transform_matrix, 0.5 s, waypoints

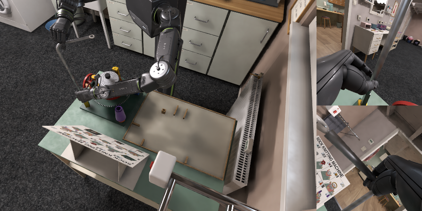R 571 117 440, 44 37 -82, 44 71 56, 0, tips 8 44 99, 15 40 103, 5 38 52, -8 36 47, -18 35 43. L 593 121 165, 4 -83 -56, -100 -1 -6, 2, tips 14 -28 104, 15 -46 106, 6 -38 53, -9 -36 47, -18 -35 43. Base. Camera 644 853 981, -35 -43 -83, -81 59 4
right matrix: -0.780 0.441 0.444 0.571 0.607 0.705 0.367 0.117 -0.151 0.556 -0.818 0.440; gripper: 0.000; thumb: 0.008 0.044 0.099; index: 0.015 0.040 0.103; middle: 0.005 0.038 0.052; ring: -0.008 0.036 0.047; little: -0.018 0.035 0.043
left matrix: -0.049 -0.998 0.041 0.593 -0.557 -0.007 -0.831 0.121 0.829 -0.064 -0.555 0.165; gripper: 0.002; thumb: 0.014 -0.028 0.104; index: 0.015 -0.046 0.106; middle: 0.006 -0.038 0.053; ring: -0.009 -0.036 0.047; little: -0.018 -0.035 0.043
base: 0.000 0.000 0.000

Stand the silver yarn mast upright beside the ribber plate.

right matrix: -0.779 0.432 0.455 0.564 0.602 0.719 0.347 0.129 -0.177 0.544 -0.820 0.434; thumb: 0.023 0.068 0.082; index: 0.018 0.024 0.094; middle: 0.005 0.038 0.053; ring: -0.009 0.035 0.048
left matrix: -0.063 -0.997 0.050 0.591 -0.529 -0.009 -0.849 0.125 0.846 -0.080 -0.527 0.161; gripper: 0.000; thumb: 0.017 -0.049 0.096; index: 0.018 -0.026 0.096; ring: -0.009 -0.035 0.047; little: -0.018 -0.034 0.043
base: 0.000 0.000 -0.001
